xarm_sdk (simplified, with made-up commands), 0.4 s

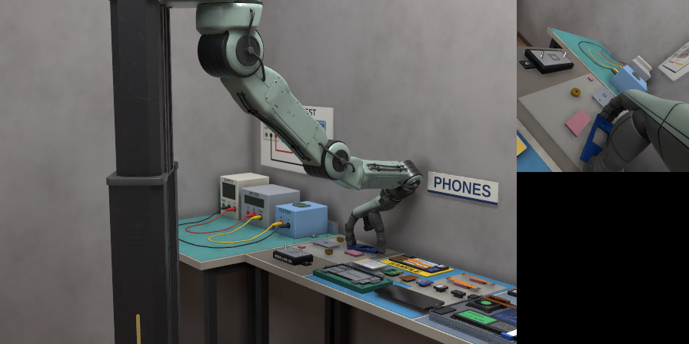R 450 513 23, 0 6 -100, -73 68 4, 91, tips 19 1 150, 30 110 151, 8 111 150, -13 51 68. Base. Camera 185 -1596 578, -3 99 -16, 100 3 -1
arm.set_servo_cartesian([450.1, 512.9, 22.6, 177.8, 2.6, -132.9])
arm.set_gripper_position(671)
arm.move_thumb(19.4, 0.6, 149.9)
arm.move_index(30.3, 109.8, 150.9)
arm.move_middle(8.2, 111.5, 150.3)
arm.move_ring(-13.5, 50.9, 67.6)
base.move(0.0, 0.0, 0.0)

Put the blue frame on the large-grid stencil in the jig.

arm.set_servo_cartesian([450.1, 512.0, 34.2, 177.8, 2.4, -132.9])
arm.set_gripper_position(549)
arm.move_thumb(19.4, 16.6, 150.9)
arm.move_index(30.3, 102.8, 151.9)
arm.move_middle(7.2, 98.4, 148.4)
arm.move_ring(-14.2, 52.2, 67.2)
